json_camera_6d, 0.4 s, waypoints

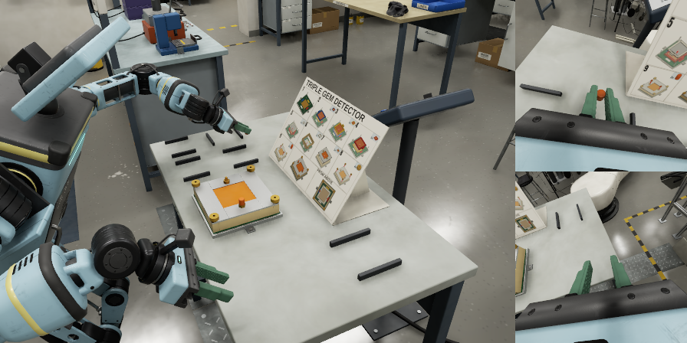R -63 210 752, 78 40 48, 24 52 -82, 34. L -41 -150 1458, 77 28 57, 40 48 -78, 15. Base. Camera 749, -5 -84 -54
{"right": {"position": [-0.063, 0.210, 0.752], "rotation": [0.581, -0.755, -0.305, 0.239, 0.516, -0.823], "gripper": 0.034}, "left": {"position": [-0.041, -0.150, 1.458], "rotation": [0.494, -0.831, -0.257, 0.402, 0.480, -0.780], "gripper": 0.015}, "base": [0.000, 0.000, 0.000]}

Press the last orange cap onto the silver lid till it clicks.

{"right": {"position": [-0.063, 0.210, 0.752], "rotation": [0.581, -0.755, -0.305, 0.239, 0.516, -0.823], "gripper": 0.034}, "left": {"position": [-0.072, -0.074, 1.335], "rotation": [0.536, -0.758, -0.371, 0.171, 0.528, -0.832], "gripper": 0.000}, "base": [0.000, 0.000, 0.000]}
